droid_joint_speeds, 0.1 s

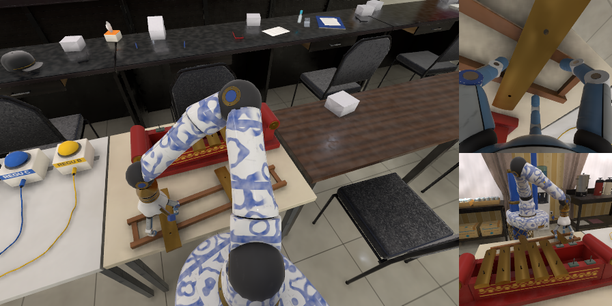R joints -143 -54 -114 126 -69 49 -3, 412 112 38, 1 5 -100, 24 97 5, 92, tips 0 -57 147, 45 26 146, -46 26 146. Torso joints 492. Base. Camera 3 105 754, 53 -39 -75, -59 -81 0

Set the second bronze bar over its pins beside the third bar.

[0.00, 0.00, 0.00, 0.00, 0.00, 0.00, 0.00, 0.42, 0.000, 0.011, 0.000, 0.000, 0.000, 0.000, 0.000, 0.000, 0.000, 0.000, 0.000, 0.000, 0.00]
